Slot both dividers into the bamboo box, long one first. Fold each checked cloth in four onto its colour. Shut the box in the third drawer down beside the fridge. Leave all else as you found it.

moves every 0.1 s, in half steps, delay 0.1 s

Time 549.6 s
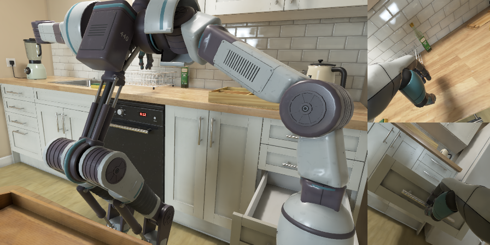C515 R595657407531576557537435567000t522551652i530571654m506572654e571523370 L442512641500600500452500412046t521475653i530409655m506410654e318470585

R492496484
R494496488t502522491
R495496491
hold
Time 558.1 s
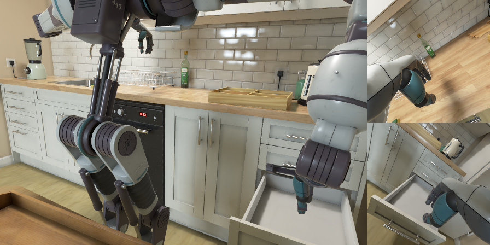C515 R590598401514597521544475586029t521533653i530583655m506582654e605450396 L442487641500600500452500412046t521475653i530409655m506410654e322461585

R516508523495496496500
R518510527495494496500e503490501
R520510530495494494500e502490499
R521508532493494495500e503488501
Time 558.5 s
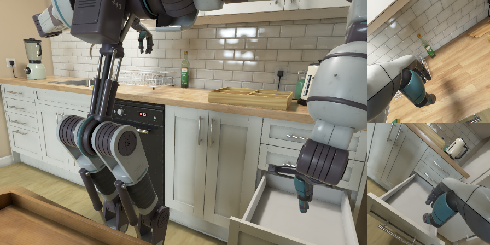C515 R595600407518597517539477589029t521533653i530583655m506582654e605448396 L442487641500600500452500412046t521475653i530409655m506410654e322461585

R521508532493494495500e505488504
R524508535493492495500e503490505
R524508537493492495500e502490504
R525506541492492493500e501484502
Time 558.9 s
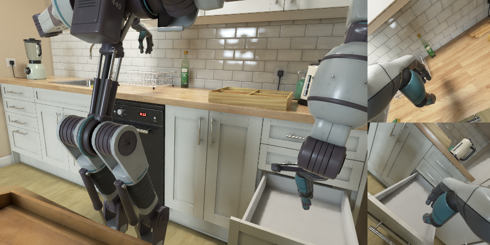C515 R599602413520597513534480592029t521533653i530583655m506582654e605446397 L442487641500600500452500412046t521475653i530409655m506410654e322461585

R526504543490492494500e500484500 Le501504502
R528502542490490494500e497482499
R531498547492490493500
R533494551492490493500
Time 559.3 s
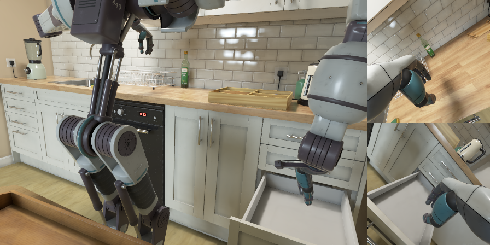C515 R606602424526596508526485595029t521533653i530583655m506582654e605442398 L442487641500600500452500412046t521475653i530409655m506410654e322461585

R525498545490490494500e496484497
R527492549490488494500e495482496
R530488550491488496500e496482497
R530486550491488496500e496482497
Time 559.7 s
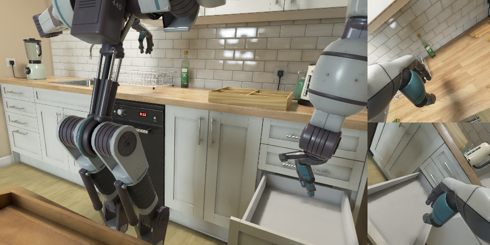C515 R611602433529596503518491598029t521533653i530583655m506582654e605440397 L442487641500600500452500412046t521475653i530409655m506410654e322461585

R528484551492486493500e495482496
R525482550492486493500e495484496
R525476553491486496500e493478490
R525472553491486496500e491476487
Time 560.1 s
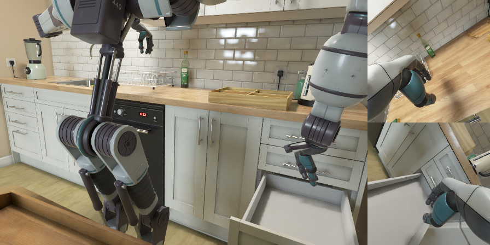C515 R618597445534594500507498600029t521533653i530583655m506582654e603434396 L442487641500600500452500412046t521475653i530409655m506410654e322461585

R523472549494486496500e492482488
R520470548494484496500e492480488
R520464548494484496500e490482489
R517464547494484496500e488484486
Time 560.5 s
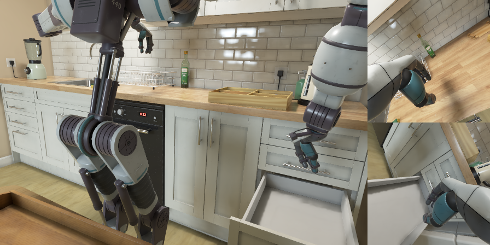C515 R623590456537593499495503600029t521533653i530583655m506582654e602430393 L442487641500600500452500412046t521475653i530409655m506410654e322461585

R515462546494482496500e487486484
R517454545495482496500e487484484
R510458542495482498500e488488481
R508456543496482497500e486490478
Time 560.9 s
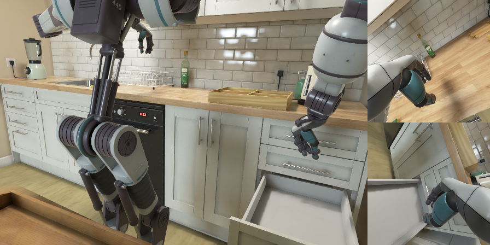C515 R626582464539592499483508598029t521533653i530583655m506582654e600428391 L442487641500600500452500412046t521475653i530409655m506410654e322461585

R508452541496482497500e485492479
R505454536497482499500 L500504500
R504450538499480498500
R501448538499480498500e486494480
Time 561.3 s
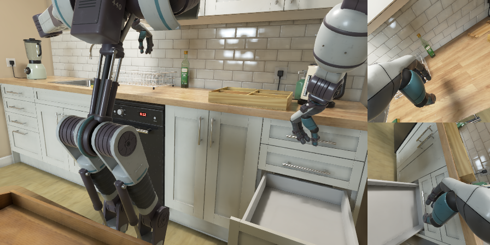C515 R627572473541591503470511595029t521533653i530583655m506582654e596426386 L442487641500600500452500412046t521475653i530409655m506410654e322461585

R499450532499480498500e487492484
R498450530499480498500e485498479
R498450530499480498500e485502474
R495450525499480498500
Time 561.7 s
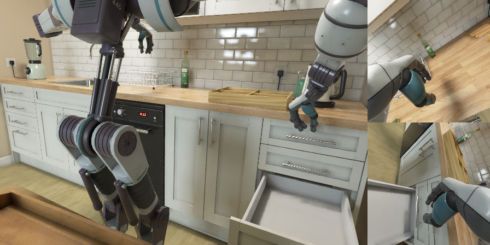C515 R627561480542590508456512589029t521533653i530583655m506582654e593424381 L442487641500600500452500412046t521475653i530409655m506410654e322461585

R494450523501480497500
R493454522502480499500
R493452522504482498500
R491454518504482498500e485508479
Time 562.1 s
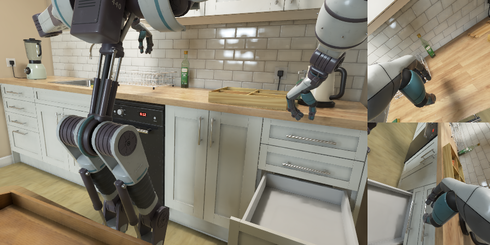C515 R626550485542589515443513581029t521533653i530583655m506582654e590425377 L441487641500600500452500412046t521475653i530409655m506410654e322461585

R489456514502482499500e485510479
R489458514502482499500e488510481
R489458514504482498500e489510483
R490460512504484498500e487510484
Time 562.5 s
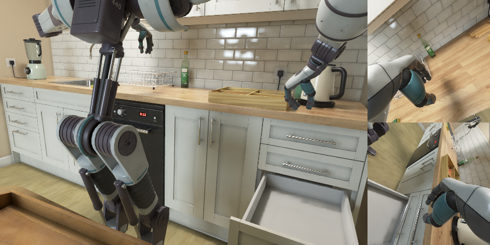C515 R623540489541588523433512573029t521533653i530583655m506582654e587426372 L441487641500600500452500412046t521475653i530409655m506410654e322461585

R488466508502484499500e488510486
R489466510504486498500e491510487
R491466509504486498500e491508487
R491472505504488498500e492508488
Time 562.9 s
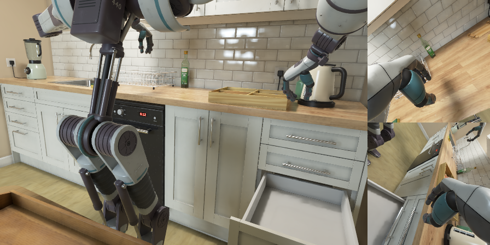C515 R621532491539587530425512565029t521533653i530583655m506582654e584428369 L441487641500600500452500412046t521475653i530409655m506410654e322461585

R491476505502488499500e493510490
R492472506504488498500e493508490
R491480505502490499500e495508494
R495482503502492499500e495506494
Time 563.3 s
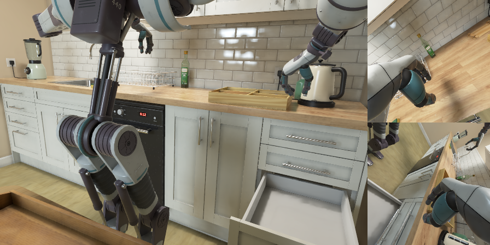C515 R618526492538586535419512558029t521533653i530583655m506582654e582430366 L442487641500600500452500412046t521475653i530409655m506410654e322461585

R494486501502494499500e495506494
R496486500502494499500
R496490502
R496494502502496499500
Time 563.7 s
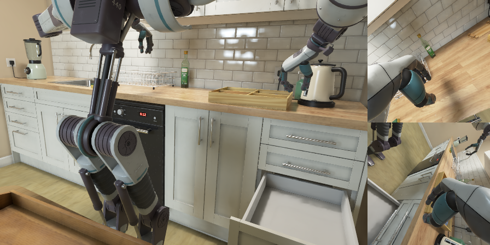C515 R617523493537585538417512554029t521533653i530583655m506582654e581431365 L441487641500600500452500412046t521475653i530409655m506410654e322461585

R498496501
R500498500
hold
hold
R505500513i500499500
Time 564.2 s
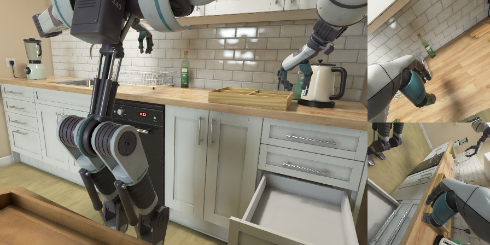C515 R617522493536585539416512553029t521533653i530583655m506582654e581431365 L441487641500600500452500412046t521475653i530409655m506410654e322461585

R508500529t501504499i500497499m500499499
R517500550t500501500i500499500m500499500
R525500570t500502500i500498500
R528498582t500504499i500497499m500498500
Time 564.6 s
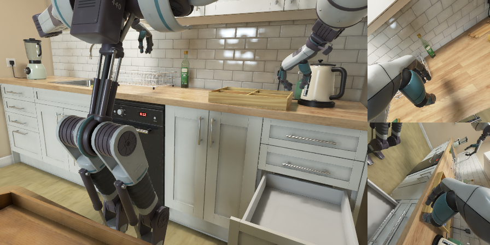C515 R619522499536585539416512553025t521535653i530581654m506582654e585433369 L441487641500600500452500412046t521475653i530409655m506410654e322461585

R529498587t500499500i500501500m500499500
R528498585t500498500i500502500
R527498583m500501500
R527500578499500498500
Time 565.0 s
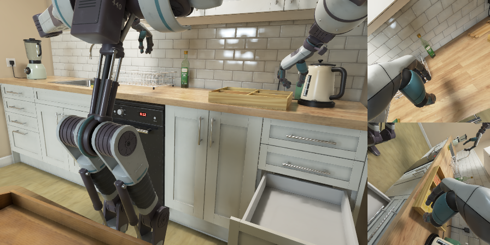C515 R626522519536585539416511553025t521535653i530581654m506581654e599443386 L442487641500600500452500412046t521475653i530409655m506410654e322461585

R525504575
R524510569
R523512562
R521516554
